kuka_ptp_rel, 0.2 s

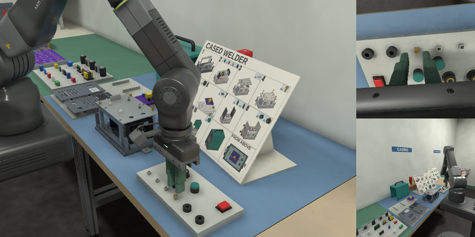R joints 52 50 93 0 37 -52, 303 -415 862, 0 0 -100, -1 100 0, 21. Torso joints 511. Base. Camera -54 -946 1339, 51 74 -44, 82 -57 0

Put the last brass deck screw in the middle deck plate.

PTP_REL {A1 -0.06, A2 1.07, A3 -0.18, A4 0.00, A5 -0.88, A6 0.06}
